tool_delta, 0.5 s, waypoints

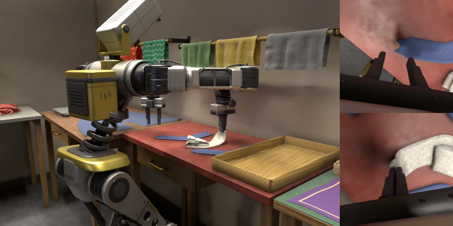R 238 308 1229, 0 100 0, -86 0 -51, 2. L -85 288 1323, 0 100 0, 94 0 -35, 45. Base. Camera 1130, 0 18 98, 100 2 0

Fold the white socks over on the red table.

R495545464500500519498 L500500500 B500500500
